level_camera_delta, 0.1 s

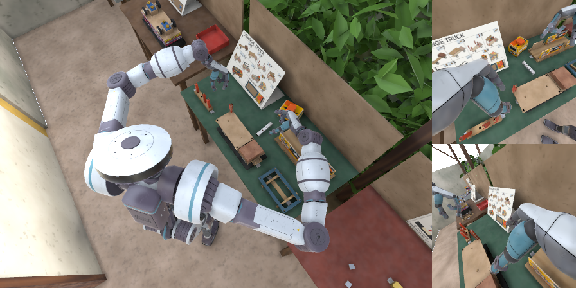R 201 1334 725, -73 64 24, 31 -1 95, 79, tips 21 -10 153, 22 125 154, 8 54 93. L -95 1301 944, -12 87 -47, -86 -33 -39, 22, tips 21 -29 153, 23 -87 155, 9 -54 93. Base. Camera 1574, -8 91 41, 100 9 0

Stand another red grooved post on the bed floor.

R500500500500500500501i500500500m500500500 L459530536485491477500t500499501i500500500m500500500 B500500500
